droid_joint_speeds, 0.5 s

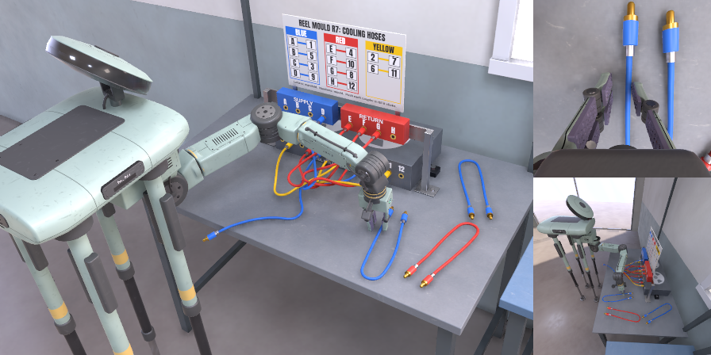R joints 17 100 96 84 -89 -88 -109, 579 -491 23, 20 2 -98, 14 -99 0, 27. Torso joints 615. Base. Camera -596 -1094 1210, 61 52 -60, 59 -80 -11

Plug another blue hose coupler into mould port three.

[0.02, 0.02, 0.02, -0.05, -0.02, 0.01, 0.03, 0.75, 0.001, 0.000, 0.000, 0.000]
